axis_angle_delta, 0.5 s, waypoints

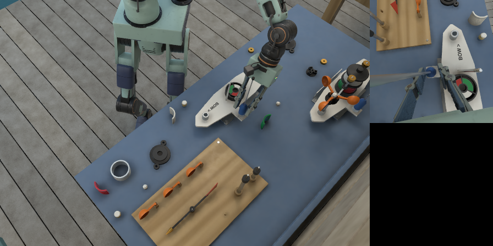R 352 428 103, 36 -21 -91, -49 -87 1, 36. Base. Camera 926 316 1004, -46 -8 -88, -17 99 0

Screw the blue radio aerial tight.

position: -0.2 -0.2 -0.2; rotation: 0.01 0.00 1.00 57.9
base: 0.0 0.0 0.0
